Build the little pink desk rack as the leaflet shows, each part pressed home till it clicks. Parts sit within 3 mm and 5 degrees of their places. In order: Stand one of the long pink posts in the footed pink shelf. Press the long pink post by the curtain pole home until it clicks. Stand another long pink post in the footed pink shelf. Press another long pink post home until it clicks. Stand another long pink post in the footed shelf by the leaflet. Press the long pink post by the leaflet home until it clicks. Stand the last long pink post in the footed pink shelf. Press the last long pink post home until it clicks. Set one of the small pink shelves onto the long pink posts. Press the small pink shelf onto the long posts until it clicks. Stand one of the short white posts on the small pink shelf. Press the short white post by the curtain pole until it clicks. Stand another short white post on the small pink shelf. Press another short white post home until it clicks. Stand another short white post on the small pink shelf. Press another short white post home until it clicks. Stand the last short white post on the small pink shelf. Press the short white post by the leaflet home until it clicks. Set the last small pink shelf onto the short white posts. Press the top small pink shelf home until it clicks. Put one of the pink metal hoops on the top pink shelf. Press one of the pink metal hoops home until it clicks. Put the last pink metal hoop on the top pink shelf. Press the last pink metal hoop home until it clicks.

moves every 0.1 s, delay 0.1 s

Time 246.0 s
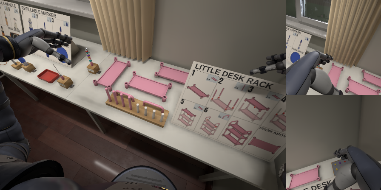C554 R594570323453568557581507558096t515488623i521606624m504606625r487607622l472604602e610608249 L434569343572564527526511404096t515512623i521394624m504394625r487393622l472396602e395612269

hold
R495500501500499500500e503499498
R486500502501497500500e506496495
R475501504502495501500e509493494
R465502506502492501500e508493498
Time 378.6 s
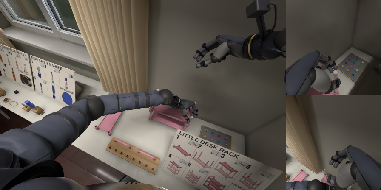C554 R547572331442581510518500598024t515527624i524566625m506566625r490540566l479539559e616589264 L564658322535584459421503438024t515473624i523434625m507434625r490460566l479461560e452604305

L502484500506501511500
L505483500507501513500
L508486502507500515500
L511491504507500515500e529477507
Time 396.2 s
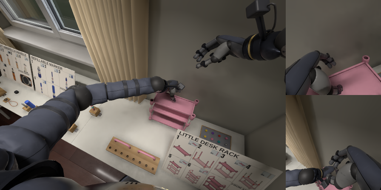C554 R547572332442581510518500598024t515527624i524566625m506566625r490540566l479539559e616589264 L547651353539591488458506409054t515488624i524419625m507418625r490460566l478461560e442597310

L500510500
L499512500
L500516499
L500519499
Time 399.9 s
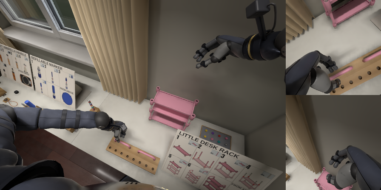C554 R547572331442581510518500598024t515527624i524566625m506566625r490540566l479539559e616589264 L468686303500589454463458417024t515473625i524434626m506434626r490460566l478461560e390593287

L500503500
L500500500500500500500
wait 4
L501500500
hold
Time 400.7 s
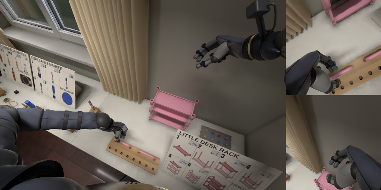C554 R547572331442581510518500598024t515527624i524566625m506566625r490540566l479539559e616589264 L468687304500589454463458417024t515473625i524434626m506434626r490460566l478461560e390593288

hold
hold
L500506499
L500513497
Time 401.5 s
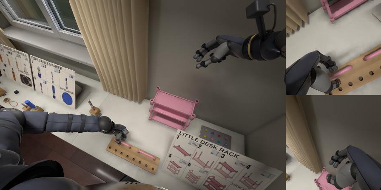C554 R547572331442581510518500598024t515527624i524566625m506566625r490540566l479539559e616589264 L468694302500589454463457418024t515473625i524434626m506434626r490460566l478461560e393597287

L500507499
hold
hold
Lt500495500i500506500m500505500
Lt500494500
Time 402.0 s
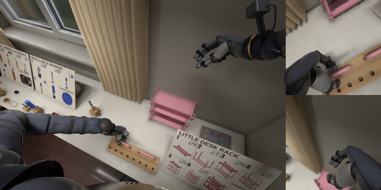C554 R547572331442581510518500598024t515527624i524566625m506566625r490540566l479539559e616589264 L468697302500589454463458418024t515473625i524434626m506434626r490460566l478461560e394599286

Li500507500m500506500
Lt500495500i500507500m500506500
Lt500495500i500507500m500506500
Lt500495500i500508500m500506500
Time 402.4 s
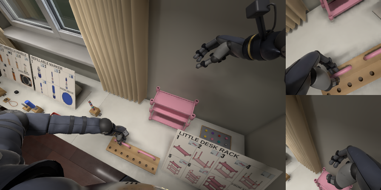C554 R547572331442581510518500598024t515527624i524566625m506566625r490540566l479539559e616589264 L468697302500589454463458417011t515467625i524442626m506441626r490460566l478461560e394599286

Lt500497499i500504499m500502499
Lt501492497i499505498m500503498r500500499l500500499
Lt501486495i498505497m499504497r500500497l501500497
Lt501483494i498507497m499505497
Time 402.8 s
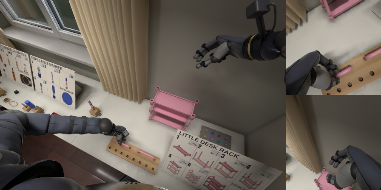C554 R547572331442581510518500598024t515527624i524566625m506566625r490540566l479539559e616589264 L468697302500589454463458417008t515467625i525445626m507444626r490460566l478461559e394599286

Lr500500497l501499497
Lt501486495i498508497m500506497r500500497l501499497
hold
Lr500500497l500500498
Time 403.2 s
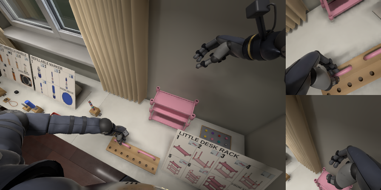C554 R547572331442581510518500598024t515527624i524566625m506566625r490540566l479539559e616589264 L468697302500589454463458417006t515465624i524445626m506443625r490460562l479460556e394599286

hold
R500501500 L500498500r500499497l500500498
R497509500500501501500 L500490500
R493520501501502503500 L500481500
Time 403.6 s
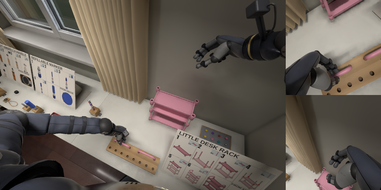C554 R547572331442581510518500598024t515527624i524566625m506566625r490540566l479539559e616589264 L468697302500589454463458417006t515465624i524445626m507444625r490460559l479460553e394599286

R489531501502504505500 L501473501500499500500t502486496r499499498l500499499
R486541501502505506500 L502468503500497500500e491485504
R484548501502506507500 L506465508500491500500e494486505
R483551502502506507500 L510465513500486500500r500498499l500499499
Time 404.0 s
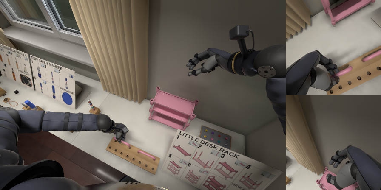C554 R542587332437576516524500597024t515527624i524566625m506566625r490540566l479539559e613602255 L469684303502589455466458416006t515465624i524445626m507444625r490459556l478459552e390592288

R481552502503506507500 L513463516499483500500
R481553503503507508500 L514462516499482500500
R481553502503507508500 L515461516500481500500
R482552502503506507500 L514461516500481500500
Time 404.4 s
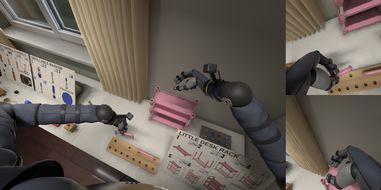C554 R534607334431568524532499595024t515527624i524566625m506566625r490540566l479539559e607613245 L474670309512589456485458411006t515465624i524445626m507444625r490457556l478458551e390591289

R484548501502506507500 L514462516500481500500e509494514
R486542501502505506500 L515462517500481500500
R489532501501504504500 L515462517499482500500
R492522501501503503500e487508490 L515462517499482500500
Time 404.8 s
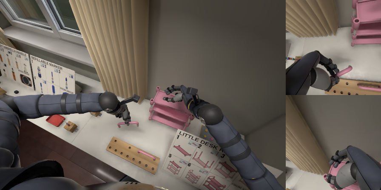C554 R527629335426559532540500592024t515527624i524566625m506566625r490540566l479539559e594625232 L482651317526589463515458410006t515465624i524445626m507444625r490457556l478458551e395588296

R496511501 L516465518500481501500
L518468519500481500500
L520473521500481500500
L521478523500482500500
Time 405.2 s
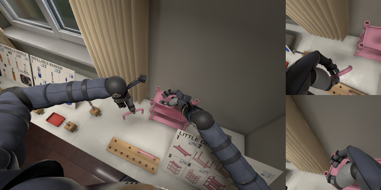C554 R525633335426558534542500591024t515527624i524566625m506566625r490540566l479539559e593626230 L488638324534589470536458417006t515465624i524445626m507444625r490457556l478458551e402587302

L522483524500482500500
L524487527500481500500e534498518
L526492529500481500500e538498517
L528495530500481500500e540498515
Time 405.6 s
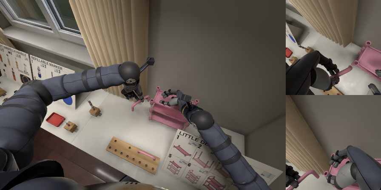C554 R525633335426558534542500591024t515527624i524566625m506566625r490540566l479539559e593626230 L500629337542589482560457433006t515465624i524445626m507444625r490457556l478458551e419587311

L530498531500481500500
L529500531500482500500
L527500529501483500500
L523502524501485500500
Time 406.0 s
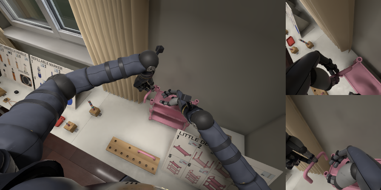C554 R525633335426558534542500591024t515527624i524566625m506566625r490540566l479539559e592626230 L512629351546589493576457452006t515465624i524445626m507444625r490457556l478458551e437586316

L514508515501491500500
L506512507501496500500
L501510502
hold
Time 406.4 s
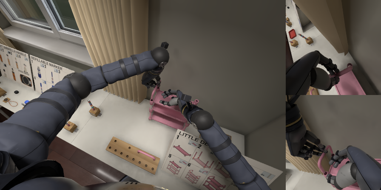C554 R525633335426558534542500591024t515527624i524566625m506566625r490540566l479539559e592626230 L517632357546589499582457461006t515465624i524445626m507444625r490457556l478458551e443587316

hold
hold
L498502500499498498500
L496504501498497495500
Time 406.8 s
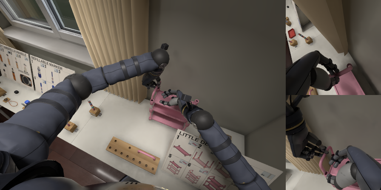C554 R525633335426558534542500591024t515527624i524566625m506566625r490540566l479539559e592626230 L518633357546589499582457461006t515465624i524445626m507444625r490457556l478458551e443587316

L496505501498498495500
L497505501498498496500
L498506501499499497500
L499508500
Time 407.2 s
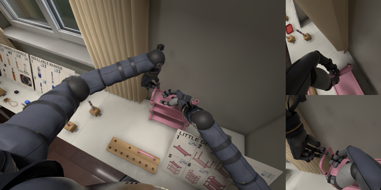C554 R525633335426558534542500591024t515527624i524566625m506566625r490540566l479539559e593626230 L517635357552585499580451466006t515465624i524445626m507444625r490457556l478458551e440590314

L500510499
L500510500
L500506500
hold
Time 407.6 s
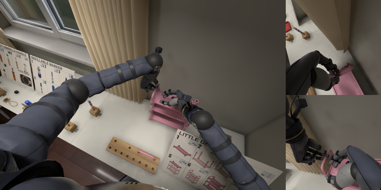C554 R525633335426558534542500591024t515527624i524566625m506566625r490540566l479539559e592626230 L516639357553585499580450466006t515465624i524445626m507444625r490457556l478458551e440592313

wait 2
Lt501493498i499504499m500503499
Lt500499500i500501500m500501500
L500500500t500502500i500499500m500498500
Lt500503500i500497500m500497500
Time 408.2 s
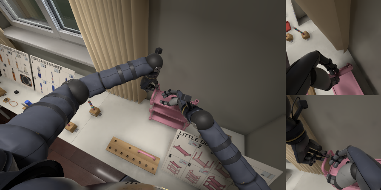C554 R525633335426558534542500591024t515527624i524566625m506566625r490540566l479539559e592626230 L516639357553585499580450466007t515466625i524444626m507443626r490457556l478458551e440592313

Lt500503500i500496500m500496500
Lt500507500i500490500m500492500r500501502l500501501
Lt500505500r500503503l501503503
Lt500503500r500501505l500501504
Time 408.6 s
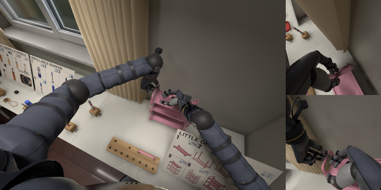C554 R525633335426558534542500591024t515527624i524566625m506566625r490540566l479539559e592626230 L516639357553585499580450466020t515472625i524437626m507437625r490458557l478459551e440592313

Li500498499r500501503l500501503
Lr500499505l500499504
Lr500501505l501501504
Lr500501505l501501504
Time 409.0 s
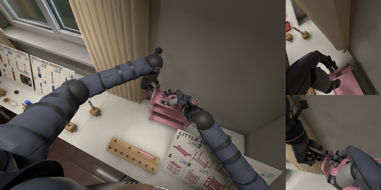C554 R525633335426558534542500591024t515527624i524566625m506566625r490540566l479539559e592626230 L516639357553585499580450466025t515473625i524434625m507434625r490459562l478460556e440592313

hold
hold
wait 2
L500498500500500502500
L501494499501500505500
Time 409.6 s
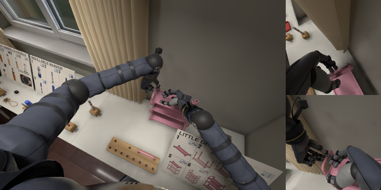C554 R525633335426558534542500591024t515527624i524566625m506566625r490540566l479539559e592626230 L516639357552585499580450466025t515473625i524434625m507434625r490460566l479461559e441591313

L502490499504500509500e511488506
L502487499506500512500
L500488500506500515500
L497492501506500516500
